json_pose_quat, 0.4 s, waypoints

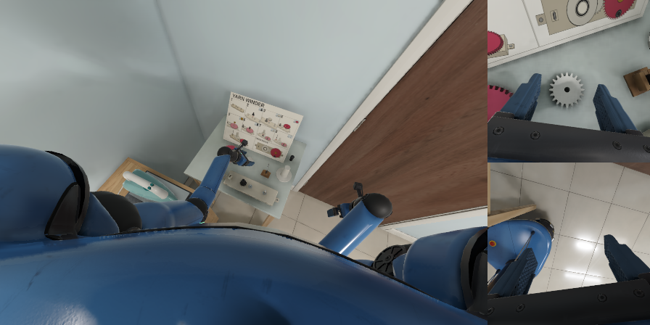R 299 -385 171, 9 -7 -99, 14 -99 8, 94. L 576 63 40, 41 -46 -79, -75 -67 0, 74. Base. Head 9 62. Camera 93 10 905, 46 8 -88, 16 -99 0
{"right": {"position": [0.299, -0.385, 0.171], "rotation": [0.036, 0.996, 0.072, 0.043], "gripper": 0.094}, "left": {"position": [0.576, 0.063, 0.040], "rotation": [0.134, 0.863, -0.385, 0.298], "gripper": 0.074}, "base": [0.000, 0.000, 0.000], "head": [0.162, 1.084]}

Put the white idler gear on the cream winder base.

{"right": {"position": [0.299, -0.386, 0.171]}, "left": {"position": [0.581, 0.057, 0.020], "rotation": [0.134, 0.865, -0.382, 0.296]}, "head": [0.160, 1.084]}
